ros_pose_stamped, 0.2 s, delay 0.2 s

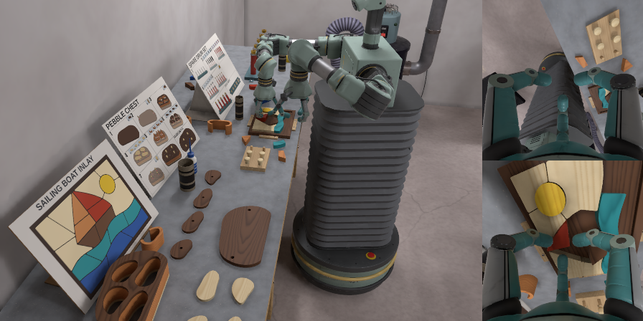R 444 -18 37, 1 -3 -100, -50 87 -3, 34, tips 0 -25 132, 22 12 133, -22 12 132. L 360 362 224, 0 0 -100, 99 -14 0, 37, tips 0 27 133, 23 -14 133, -23 -13 132. Base. Camera 582 1763 981, -2 -83 -55, -100 2 0
right_pose: {position: {x: 0.4439, y: -0.0179, z: 0.0372}, orientation: {x: 0.259, y: -0.966, z: 0.014, w: 0.000}}
right_gripper: {position: 0.0338}
right_thumb: {thumb_x: 0.0000, thumb_y: -0.0249, thumb_z: 0.1321}
right_index: {index_x: 0.0216, index_y: 0.0124, index_z: 0.1329}
right_middle: {middle_x: -0.0215, middle_y: 0.0124, middle_z: 0.1325}
left_pose: {position: {x: 0.3599, y: 0.3620, z: 0.2244}, orientation: {x: -0.755, y: -0.656, z: 0.002, w: 0.001}}
left_gripper: {position: 0.0374}
left_thumb: {thumb_x: 0.0000, thumb_y: 0.0273, thumb_z: 0.1328}
left_index: {index_x: 0.0228, index_y: -0.0135, index_z: 0.1327}
left_middle: {middle_x: -0.0229, middle_y: -0.0129, middle_z: 0.1324}
base: {forward: 0.0000, left: 0.0000, turn_left: 0.000}

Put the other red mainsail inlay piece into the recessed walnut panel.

right_pose: {position: {x: 0.4440, y: -0.0239, z: 0.0428}, orientation: {x: 0.272, y: -0.962, z: 0.015, w: 0.000}}
right_gripper: {position: 0.0340}
right_thumb: {thumb_x: 0.0000, thumb_y: -0.0248, thumb_z: 0.1321}
right_index: {index_x: 0.0217, index_y: 0.0120, index_z: 0.1329}
right_middle: {middle_x: -0.0216, middle_y: 0.0126, middle_z: 0.1324}
left_pose: {position: {x: 0.3599, y: 0.3619, z: 0.2245}, orientation: {x: -0.755, y: -0.656, z: 0.002, w: 0.002}}
left_gripper: {position: 0.0380}
left_thumb: {thumb_x: 0.0000, thumb_y: 0.0267, thumb_z: 0.1328}
left_index: {index_x: 0.0229, index_y: -0.0137, index_z: 0.1326}
left_middle: {middle_x: -0.0231, middle_y: -0.0130, middle_z: 0.1323}
base: {forward: 0.0001, left: -0.0001, turn_left: 0.000}
